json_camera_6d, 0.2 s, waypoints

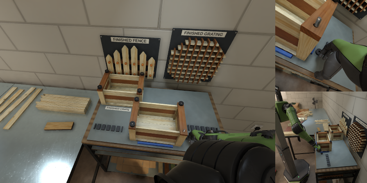R 312 304 755, -8 79 61, 17 -59 79, 48, tips 14 16 124, 24 78 125, 6 79 125, -10 41 66. Base. Head -35 47. Camera 1685, 0 -68 -73
{"arm": {"position": [0.312, 0.304, 0.755], "rotation": [-0.982, -0.168, 0.091, 0.174, -0.588, 0.790], "gripper": 0.048, "thumb": [0.014, 0.016, 0.124], "index": [0.024, 0.078, 0.125], "middle": [0.006, 0.079, 0.125], "ring": [-0.010, 0.041, 0.066]}, "base": [0.000, 0.000, 0.000], "head": [-0.614, 0.819]}

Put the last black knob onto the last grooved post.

{"arm": {"position": [0.315, 0.265, 0.783], "rotation": [-0.990, -0.138, 0.009, 0.096, -0.641, 0.762], "gripper": 0.047, "thumb": [0.014, 0.016, 0.124], "index": [0.024, 0.078, 0.125], "middle": [0.006, 0.079, 0.126], "ring": [-0.010, 0.041, 0.066]}, "base": [0.000, 0.000, 0.000], "head": [-0.613, 0.819]}
